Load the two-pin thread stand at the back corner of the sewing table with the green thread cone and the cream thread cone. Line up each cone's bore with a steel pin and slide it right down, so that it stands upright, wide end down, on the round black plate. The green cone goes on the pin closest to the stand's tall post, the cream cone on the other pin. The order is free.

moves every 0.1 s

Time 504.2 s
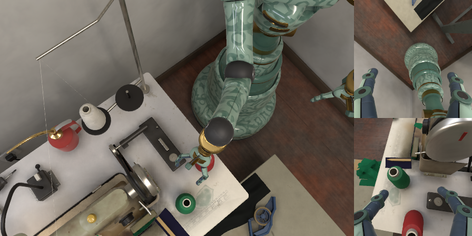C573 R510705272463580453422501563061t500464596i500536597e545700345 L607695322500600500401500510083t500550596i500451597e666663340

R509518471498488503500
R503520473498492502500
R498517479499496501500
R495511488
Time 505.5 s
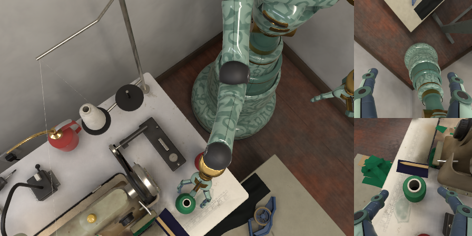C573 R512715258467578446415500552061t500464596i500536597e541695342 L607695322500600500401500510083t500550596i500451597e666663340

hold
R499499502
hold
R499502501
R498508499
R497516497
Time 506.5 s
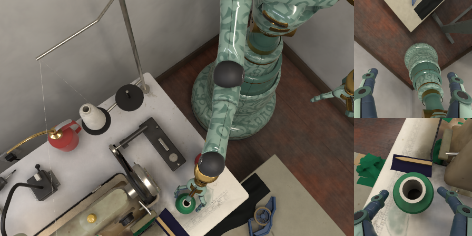C573 R510729255467577446414500552061t500464596i500536597e537694341 L607695322500600500401500510083t500550596i500451597e666663340

R498517500
R499509502
hold
hold
hold
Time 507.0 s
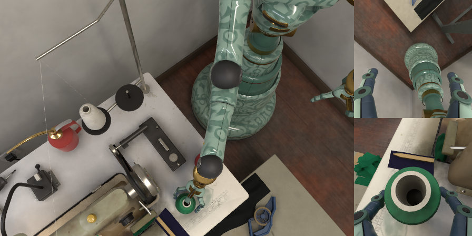C573 R509733255467577446414500552061t500464596i500536597e535692340 L607695322500600500401500510083t500550596i500451597e666663340

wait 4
Rt500507500i500495500
hold
R500498503i500495500
Rt500501500i500495500
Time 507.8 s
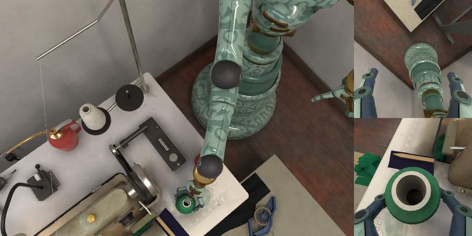C573 R509733255467577446414500552050t500470596i500531597e535692340 L607695322500600500401500510083t500550596i500451597e666663340

R500499503i500495500
R500499503t500501500i500498500
Rt500502500i500501500
Rt500503500i500501500
Rt500510499i500482497
Rt500522495i500465488
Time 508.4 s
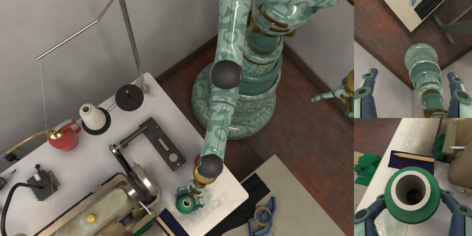C573 R510733255467577446414500552046t500472596i500529597e535692340 L607695322500600500401500510083t500550596i500451597e666663340

Rt500530489i500456477
Rt500531489i500459479
R500494503t500533486i500459477
R500486503t500533487
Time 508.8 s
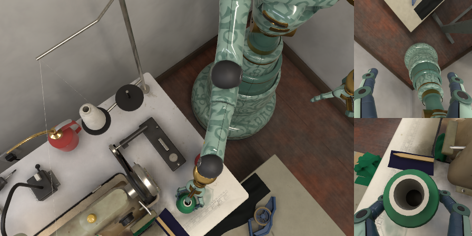C573 R510733255467577446414500552042t500473596i500526596e535693341 L607695322500600500401500510083t500550596i500451597e666663340

R500474502500501499500t500532487
R500462502501503499500
R500452502501507498500t500530487i500459476
R500447502502512497500
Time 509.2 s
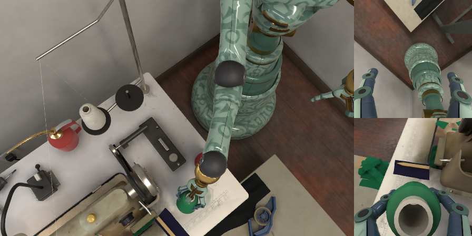C573 R510718255466578448417501556036t500476595i500523596e538690339 L606695322500600500401500510083t500550596i500451597e666663340

R499446505503515497500
R498447511503517498500
R496456518502516498500
R494469526501514498500
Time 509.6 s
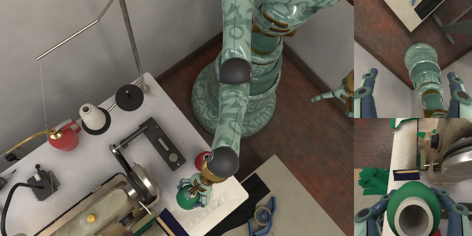C573 R509697259458582461433501574036t500477595i500524596e539680335 L607695322500600500401500510083t500550596i500451597e666663340

R491481535501515498500
R488491544502516499500
R485497549502517499500
R481499550501518500500e497525511
